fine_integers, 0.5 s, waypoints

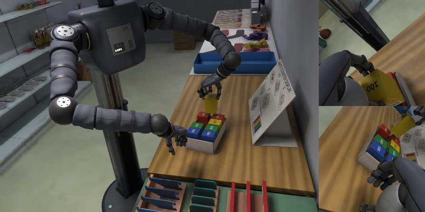R 454 -52 131, 5 7 -100, -36 93 5, 39, tips 15 19 124, 21 74 125, 4 74 125, -12 74 122, -21 38 54. L 367 284 193, 0 0 -100, 89 46 0, 51, tips 15 -12 124, 24 -78 125, 6 -78 125, -10 -42 56, -22 -41 51. Base. Camera 1106 -624 825, -68 54 -49, 67 74 -12
45408,-5239,13086,-5624,30297,931,3936,1489,1934,12439,2073,7386,12527,412,7355,12534,-1195,7401,12173,-2110,3759,5441,36726,28397,19289,-16263,-26876,-26,5098,1496,-1205,12436,2352,-7782,12519,634,-7824,12503,-1011,-4229,5616,-2179,-4138,5106,0,0,0

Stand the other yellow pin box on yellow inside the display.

45425,-5273,13073,-5621,30296,947,3933,1480,1871,12437,2070,7421,12526,416,7349,12538,-1199,7370,12177,-2113,3761,5433,36480,21621,19352,-17802,-25874,71,3611,1574,-2445,12326,2314,-7125,12432,621,-7237,12391,-1038,-4218,5607,-2139,-4142,5093,-1,2,-2
